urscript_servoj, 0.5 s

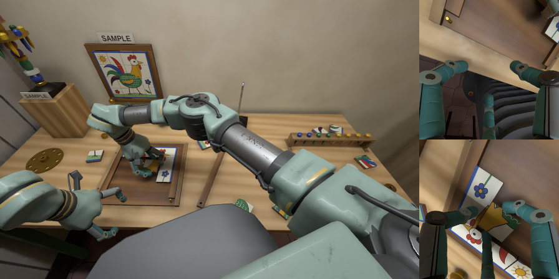R joints 84 -10 -100 53 -134 123 134, 513 35 42, -13 -32 -94, 36 87 -34, 50, tips 0 -28 144, 33 13 146, -33 14 146. L joints 77 56 -91 139 -137 87 4, 368 177 64, 16 -23 -96, 54 -79 28, 77, tips 0 46 147, 40 -23 146, -40 -23 147. Torso joints 298. Base. Head -21 47. Camera 100 -26 573, 63 -25 -73, -36 -93 0
servoj([1.4613, -0.1750, -1.7427, 0.9306, -2.3353, 2.1438, 2.3384]) # right
rq_move(164) # right
set_thumb([0.000, -0.028, 0.144]) # right
set_index([0.033, 0.013, 0.146]) # right
set_middle([-0.033, 0.014, 0.146]) # right
servoj([1.3519, 0.9715, -1.5937, 2.4225, -2.3935, 1.5248, 0.0652]) # left
rq_move(117) # left
set_thumb([0.000, 0.046, 0.147]) # left
set_index([0.040, -0.023, 0.146]) # left
set_middle([-0.040, -0.023, 0.147]) # left
set_torso([0.298])
set_base([0.000, 0.000, 0.0000])
set_head([-0.3675, 0.8196])

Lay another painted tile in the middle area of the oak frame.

servoj([1.4334, -0.1764, -1.7452, 0.9174, -2.3455, 2.1168, 2.3491]) # right
rq_move(193) # right
set_index([0.019, 0.011, 0.142]) # right
set_middle([-0.019, 0.011, 0.142]) # right
set_thumb([0.000, 0.047, 0.147]) # left
set_index([0.041, -0.024, 0.146]) # left
